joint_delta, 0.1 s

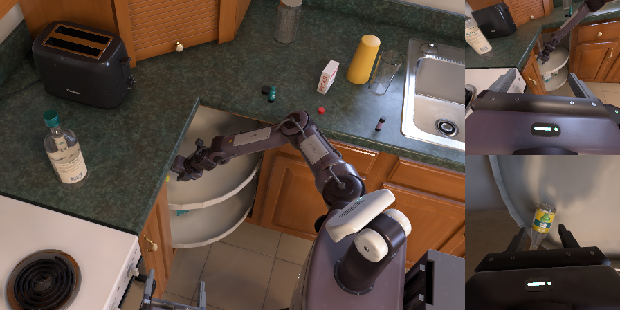R joints 63 60 -101 67 -14 -6 -8, 626 -456 95, 63 -1 -77, -75 -26 -61, 66. L joints 26 70 -23 136 -37 14 -122, 408 46 462, 26 -91 -31, -94 -17 -29, 110. Torso joints 600. Camera 237 407 1494, 12 -59 -80, -96 -28 6

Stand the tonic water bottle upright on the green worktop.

R496481530481454509577500
